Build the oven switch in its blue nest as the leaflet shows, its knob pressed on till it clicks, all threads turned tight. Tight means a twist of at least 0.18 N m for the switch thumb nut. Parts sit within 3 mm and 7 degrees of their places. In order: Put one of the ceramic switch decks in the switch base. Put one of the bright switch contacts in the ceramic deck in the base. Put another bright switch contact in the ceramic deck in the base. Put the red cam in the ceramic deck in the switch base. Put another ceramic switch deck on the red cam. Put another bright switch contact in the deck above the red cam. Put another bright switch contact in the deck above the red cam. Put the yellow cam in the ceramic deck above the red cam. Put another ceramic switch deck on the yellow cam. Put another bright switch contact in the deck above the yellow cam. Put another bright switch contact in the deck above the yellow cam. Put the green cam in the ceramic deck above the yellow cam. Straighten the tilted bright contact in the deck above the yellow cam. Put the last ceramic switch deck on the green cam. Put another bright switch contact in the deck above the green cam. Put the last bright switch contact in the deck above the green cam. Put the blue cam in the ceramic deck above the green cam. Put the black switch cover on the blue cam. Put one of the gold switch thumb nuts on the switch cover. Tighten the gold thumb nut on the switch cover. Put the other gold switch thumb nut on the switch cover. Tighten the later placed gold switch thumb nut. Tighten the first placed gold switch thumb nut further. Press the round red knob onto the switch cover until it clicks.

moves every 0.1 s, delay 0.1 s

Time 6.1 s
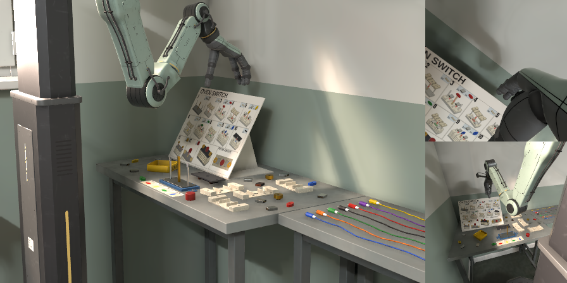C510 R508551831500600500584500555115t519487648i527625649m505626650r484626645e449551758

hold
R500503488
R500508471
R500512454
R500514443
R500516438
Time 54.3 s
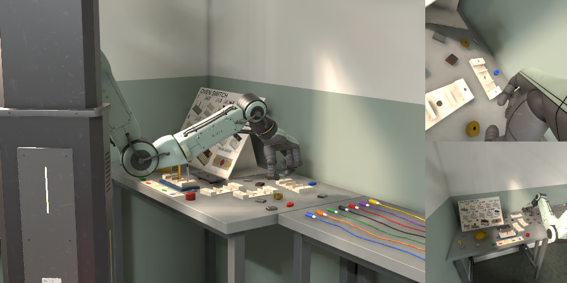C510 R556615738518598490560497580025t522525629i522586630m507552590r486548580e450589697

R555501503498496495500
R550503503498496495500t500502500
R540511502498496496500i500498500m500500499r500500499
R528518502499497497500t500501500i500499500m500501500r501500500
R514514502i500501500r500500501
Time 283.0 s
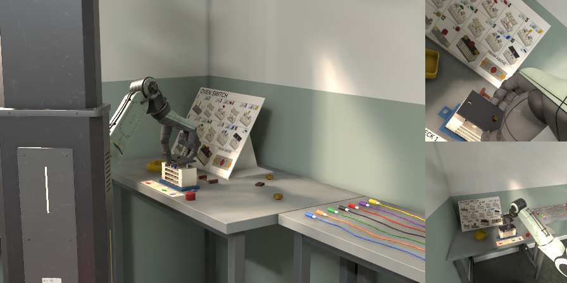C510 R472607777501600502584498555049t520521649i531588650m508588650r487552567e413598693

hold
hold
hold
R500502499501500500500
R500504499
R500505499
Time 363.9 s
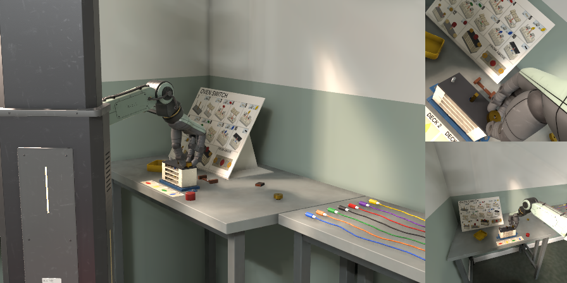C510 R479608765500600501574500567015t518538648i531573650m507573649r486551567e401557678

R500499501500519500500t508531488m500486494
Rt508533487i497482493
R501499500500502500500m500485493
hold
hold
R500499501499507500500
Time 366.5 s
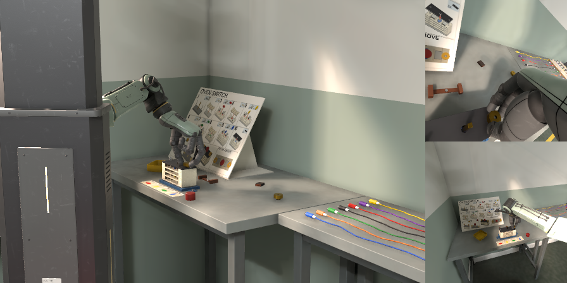C510 R479607765500600501597500477015t516538648i532572650m507574649r486552567e411558690

Rt515534486
hold
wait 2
R500499499500517500500
R500499500500531500500t516534486i495481493
R500499500499524500500
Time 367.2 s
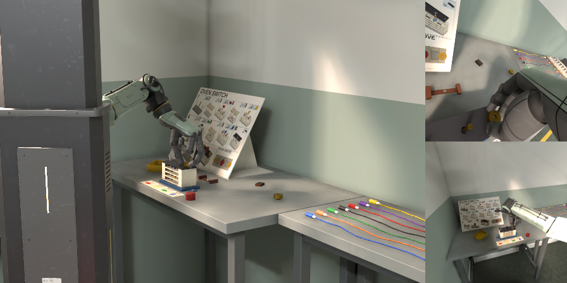C510 R479607765500600501595500468015t518538648i532572650m507574649r486552567e412558693

hold
hold
hold
hold
Rt508518495i498490497m500492497
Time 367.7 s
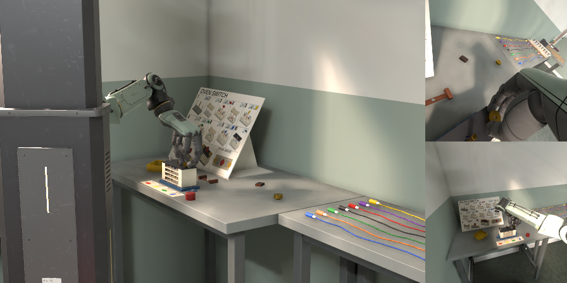C510 R479607765501600500586500450016t518538648i530573650m507574649r486552567e414557698

Rt499500500i500499500m500499500
R499499499t500499500i500501500m500501500
hold
Rt501500499i499501499m500500499
Rt501500500m500501500
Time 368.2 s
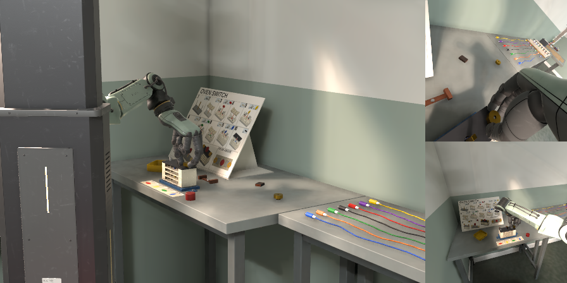C510 R479607765500600500586500449021t517536648i531575651m507576650r486552567e414557699

Rt501496500i499504500m500505500r500500501
Rt502495500i500505499m500506500r500498505
Rt502497500i500505499m501504500r500499506
Ri500501499m501500500r500499506
R500500500500490500500t500499500i500501500m501500500r500499506
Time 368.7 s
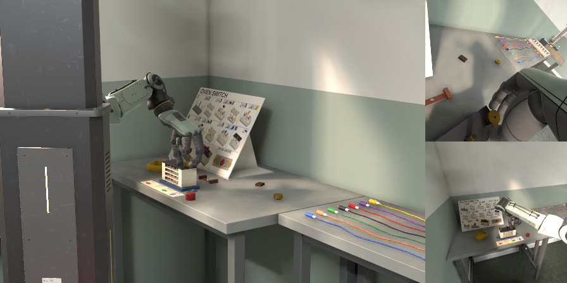C510 R478607765500600500586500449030t519532648i530581650m507582650r486550572e415557699

R500500500500472500500r500498505
R500500499500461500500r500498504
R500499499501461500500
R500499499501464500500
R500500500501467499500
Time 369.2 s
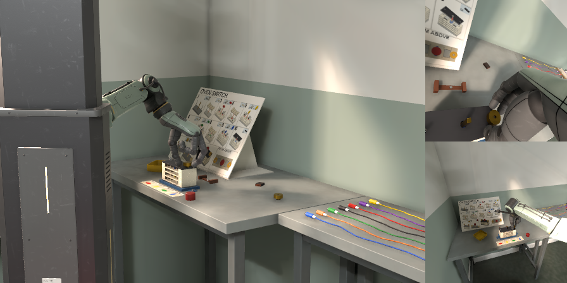C510 R478607765499600500600501496032t519531648i530581650m508582650r486548579e409558686

R500500500501471499500
R500500499501473500500
R500499499501474500500
R500499500501474499500
R500500500500475499500
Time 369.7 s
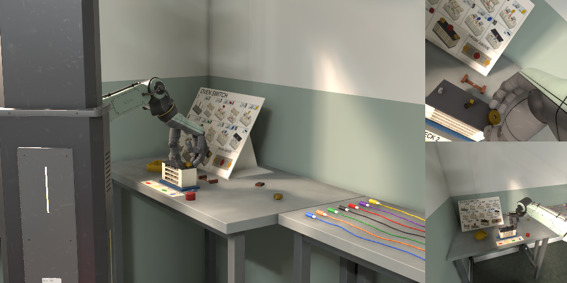C510 R478607765499600500587501549032t519531648i530582650m508582650r486548579e402557678

R500500499500475500500
R500500500500475500500
R501500500500475500500
R501500499500474500500
R501500499500473500500
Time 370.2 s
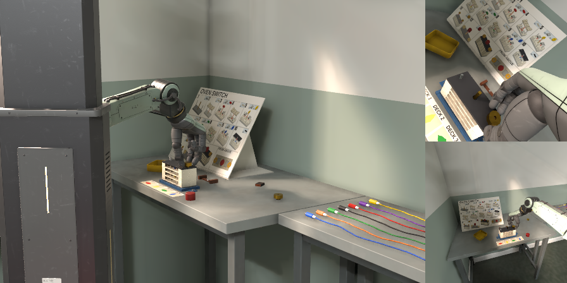C510 R478607765500600500554500584032t519531648i530582650m508582650r486548579e401557681

R500500500500477501500t500502500i500499500m500498500
R500500500500488501500t500504500i500497500m500495500
hold
R500500500t500503500i500496500m500495500
Rt500503500i500497500m500495500
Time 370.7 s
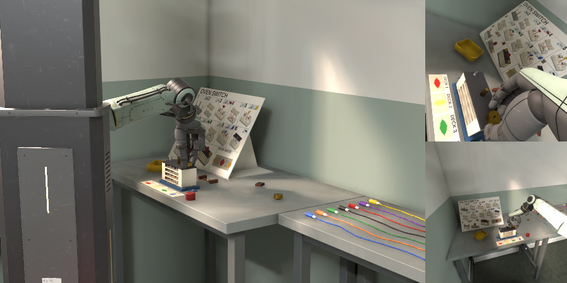C510 R479607764499600500526500597025t519534648i530579650m508578650r486548579e406558685

Ri500496500m500501500
Rt500498500i500496500
Ri500496500m500501499
Rt500502500i500501500m500498500
Rt501513497i499496498m500494498r500501498
Rt502522494i499491497m499489496r500500496
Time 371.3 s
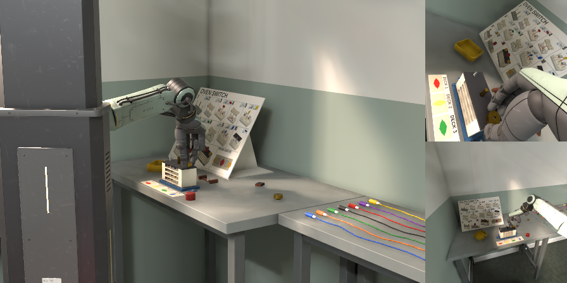C510 R479607765499600500526500597023t519534648i531574650m508577650r486548579e406558685

Rt502524492i499489496m499489495
R500499500500504500500m499489496r500500497
R500499500500516500500t502523492i498489497m500489496r500500497
R500499501500525500500t503523492m500489496r500501497
R499499501500527499500t504524491m500488495r500501497
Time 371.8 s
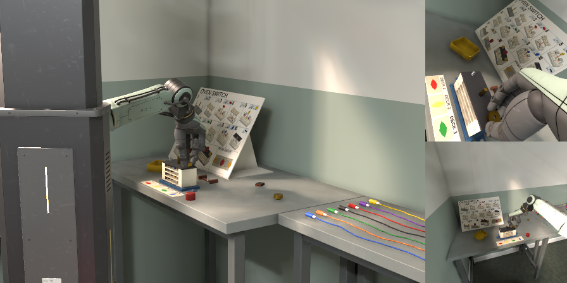C510 R479607764499600500536500593016t518538648i531573649m508575649r486548574e404558684

R500499500500526499500t507526491i497489496m499487494r500501497
R501499500500519500500t510530489i497488495m499484493r500501497
R502499500500509500500t513531488i497487495m499482492r500501497
hold
Rt516532488r500501498
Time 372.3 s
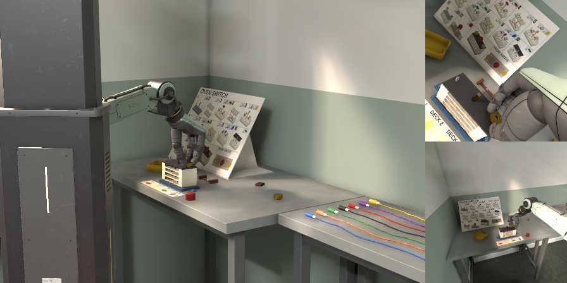C510 R478607765499600500567500574015t511539647i531570649m508576650r486550569e401557679

Rr500501499
R501499498500507500500t517532487r500501499
R501500499500517500500
R501499499500516500500t518532487
R501499498500508500500t520532487m498481491
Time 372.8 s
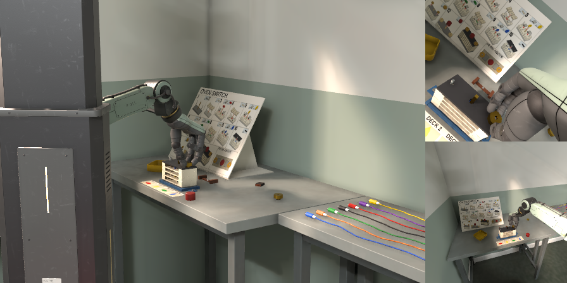C510 R478607765500600501577500564015t510539647i531570649m509576650r486552567e401557678

hold
R501499499499502500500t522533487i496487495
hold
Rt517531488m498483492
Rt510516495i499492497m500493497
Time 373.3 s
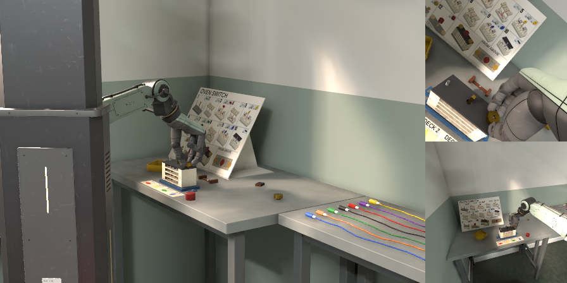C510 R479607764500600500579500561016t513539648i531573649m508574649r486552567e401557678

Rt499500500i501499500m501502501
Rt499500500i500499500m501503501
Rt499500500i499500500m501503501
Rt501500499i499500499
Rt501499500i500501500m500502500
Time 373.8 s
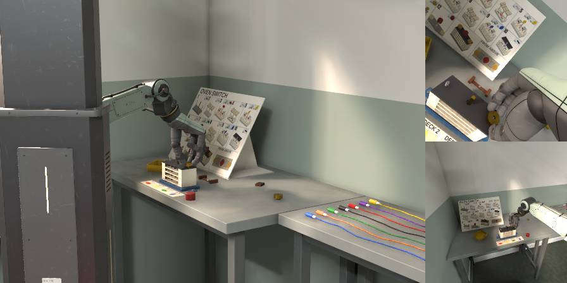C510 R479607765500600500580500560020t511536648i531574650m508577650r486552567e401557678

Rt501497500i500504500m500504500
R500500500t501496500i500504500m500505500
Rt501497500i500502500m500502500
Rt503498500i500501500r500498505
R500500500500493500500t505498501i500502500r501497508
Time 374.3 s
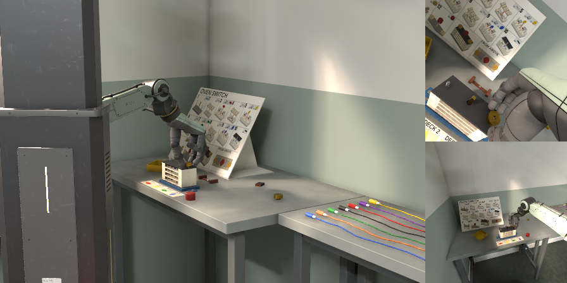C510 R479607765500600500580500560028t512532647i531578650m508581650r486551567e401557678

R500500500500483500500t505499501i500503500r501497508
R500500499500481500500t505502501i500498500m500498500r500499508
R500500499500488500500t503505500i500496500m500495500
R500500500
Rt500504500i500496500m500495500
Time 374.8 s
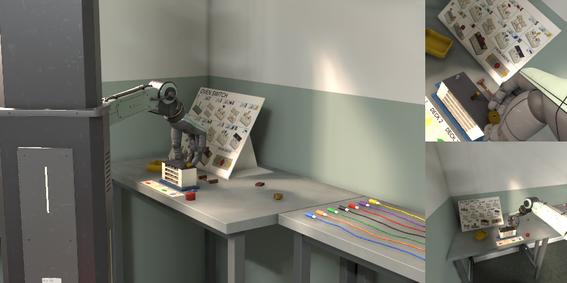C510 R479607765500600500564500577024t519534648i531577650m508577650r487548579e401557679

Rt500499500i500496500m500495500
Ri500496500m499500500
Rt501509498i499497499m499496498r500500499
Rt502523494i498491497m499490496r500500497
Rt503530490i497487495m500486494r500500496
Rt502523492i498489496m500489495r500500496
R500500500500503500500t502523492i498488496m500487495r500500497
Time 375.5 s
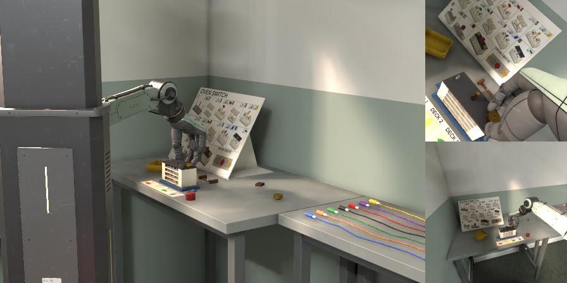C510 R478607765500600500564500577018t520537648i531574650m508574650r486548577e401557679

R500500500500513500500r500500497
R500500500500522500500r500501497
R500500500500525500500
R500500500500526500500t505524492m498486494r500501497
R500500499500523500500t507527490i498489496m498483492r500501497
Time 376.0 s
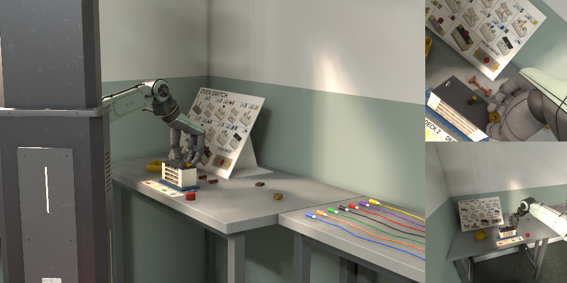C510 R478607765500600500582500557017t516537648i531571649m509576650r486549572e401557678

R501500498500513500500t509531489i498489496m498480491r500501497
Rt511532488i498488496m499480491r500501498
R501499499i497488495r500501498
Rr500501499
Rt508521493i498492497m500487495
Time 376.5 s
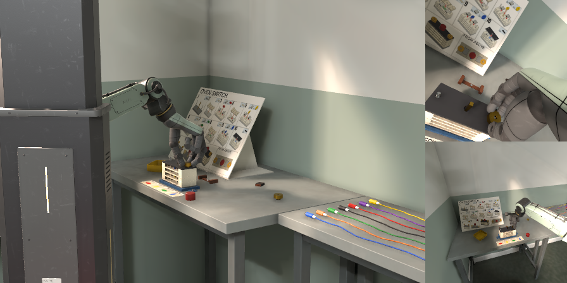C510 R478607765500600501592500538015t514539648i531570649m508575650r486551568e403557678

Rt502505499i500498500m500497499r500500501
Rt500499500i500501500m500501500r500499501
hold
Ri500501500
Rt501500500i500501500m500501500
Rt500497500i500503500m500504500
Ri500504500
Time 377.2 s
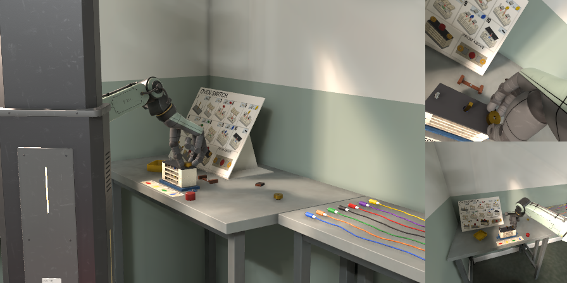C510 R479607765500600501593500538021t514536648i532573649m508578650r486550568e403557679

Rt500497500i500504500m500502500
Rt501499500i500502500
R500500500500497500500t503499500i499503500r500499505
R499500500500487500500t504498500i499503500m500501499r500498507
R499500499500478500500r500498508
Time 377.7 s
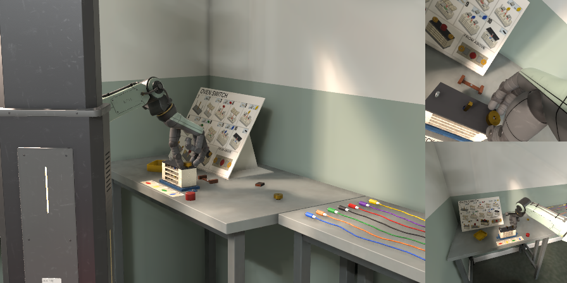C510 R479607765500600500591500542028t516533648i532578649m508581650r486550571e403557678

R500500499500475500500t502499501i499502501r500499506
R501500500500475500500r500500504
R501500500500478500500t501502500i500499500m500498500
R500500500500487500500t501505500i500495500m500496501
Rt501506500i500494500
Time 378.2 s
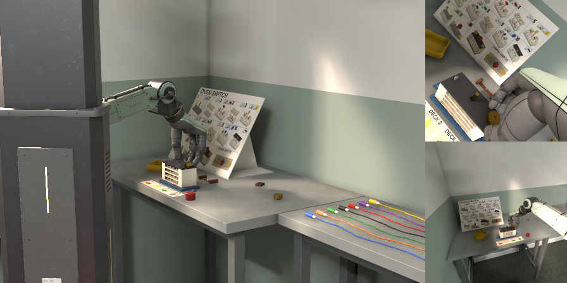C510 R479607765500600500565500576029t519532649i531580650m508581649r486548579e401557679

Ri500495500m500495500
Rt501499500i500494500m500494500
Ri500499500m500494500
Rt501510497i499495498m500496498
Rt502525492i498490496m500492495r500500497
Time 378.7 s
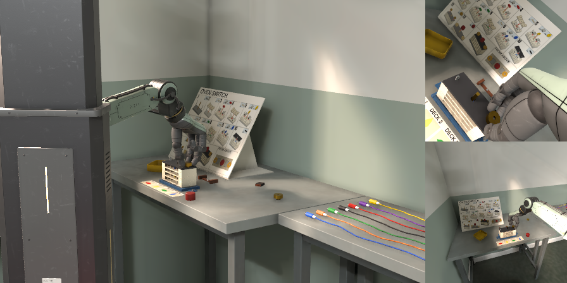C510 R479607765500600500564500577022t519533649i531574650m508574651r486548579e401557679

Rt504536486i498485494m499487492r500500496
Rt504535486i498484494m499485493
R501499500500503500500t503534487r500500497
R501499500500513500500t503533487i497484494r500500497
R500499500500522500500r500500497
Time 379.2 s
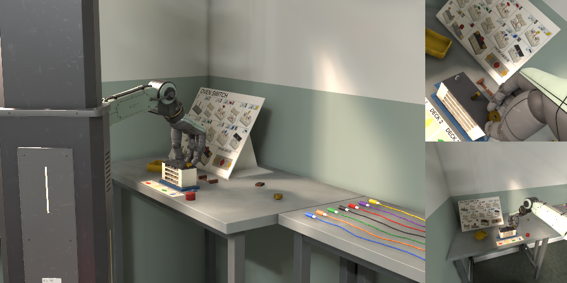C510 R478607765500600500568500574017t520538648i532573649m508575649r486548574e401557679

R500499500500525500500r500501497
R501499500500526500500t505525491i498490496m500487494r500501497
R501499499500523500500m499485494r500501497
R501499499500513499500t509529490i497490497m499483493r500501497
Rt511532488i497488496m499481492r500501498
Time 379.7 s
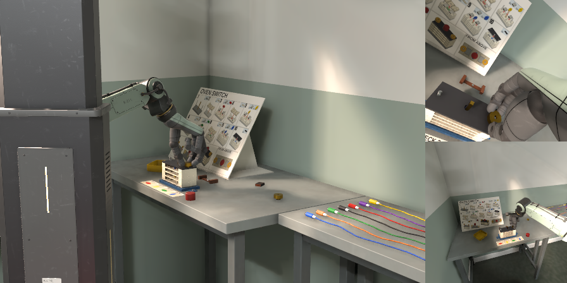C510 R478607765500600501592500539015t514539647i532570649m508576650r486550569e403557678

Rr500502499
Rt512532488i497487495
Rt508521493i497492497m499487495
Rt502505499i499498499m500497499r500499500
Rt500499500i500501500m500501500
hold
Rt501500500i500501500m500501500
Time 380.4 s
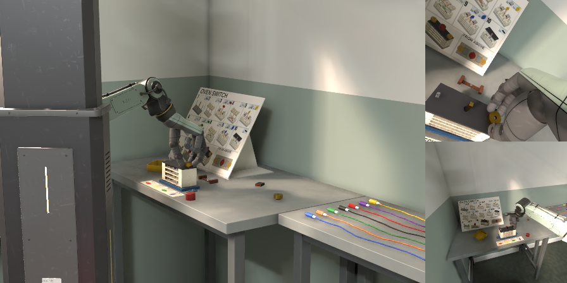C510 R478607765501600501593499538019t513537648i532572649m508578650r486551568e403557678

Ri500501500
Rt500498500i500503500m500503500
Rt500497499i500504500
Rt500497499
Rt501498500i500502500m500500499r500499501
R500500500500497501500t503498501i499504500m500501500r500498506
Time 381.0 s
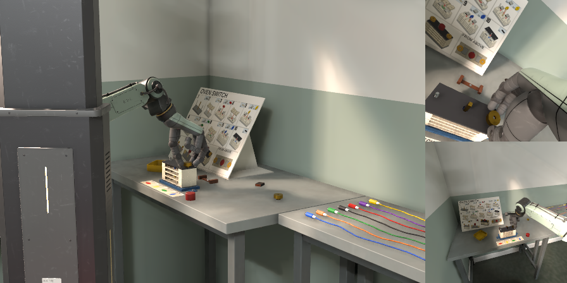C510 R479607765500600500593499538026t513533647i532577649m508581650r486551568e403557678

R500500500500487501500t504498501r500498507
R500500500500478500500t504499501r500499507
R500500499500475500500r500500506
R500500499500475500500t502500500
R500500500501478500500t501502500i500499500m500497499r500500503
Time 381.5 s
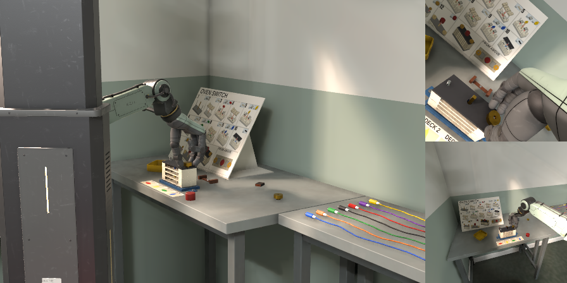C510 R479607765499600500576501565031t518531649i531581649m508582650r486548578e401557678

R500500500501487500500t501505500i500496500m500494499
hold
Rt500504500i500496500m500496500
Rt500499500i500496500m500496500
Rm500501500
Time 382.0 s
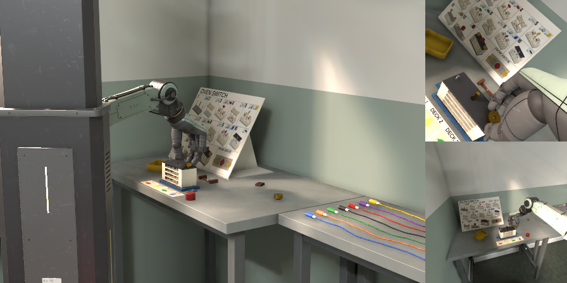C510 R479607765500600501564500577022t519535649i531576650m508576650r486548580e401557679

Rt500502500i499500500m500499500
Rt502516496i499495498m499493497r500500498
Rt503527491i498489496m499488495r500500496
Rt502525492m499488495
R500499500500503500500r500500496
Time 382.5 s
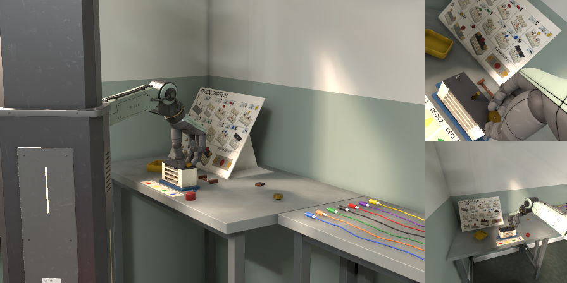C510 R478607765499600501564500577018t520537648i531574649m508575649r487548577e401557679

R500499501500513500500i498489497r500500497
R500499501499522500500r500500497
R500499500499525500500m500488495r500501497
R501500499500526499500
R501500499500523499500t507525492m499484494r500501497
